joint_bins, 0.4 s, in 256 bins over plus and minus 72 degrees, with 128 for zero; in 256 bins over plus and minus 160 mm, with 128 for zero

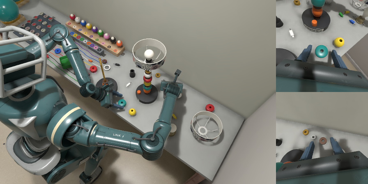R joints 97 70 -108 90 -78 35 -14, 587 -370 63, 63 32 -71, 46 -89 0, 53. L joints 102 -12 -112 109 -138 59 98, 341 -204 36, 49 -51 -71, -72 -69 0, 66. Torso joints 246. Base. Camera -42 -616 1026, 42 32 -85, 60 -80 -1

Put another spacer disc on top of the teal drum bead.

128 128 128 128 128 128 128 123 127 126 125 125 126 126 130 153 127 128 128 128
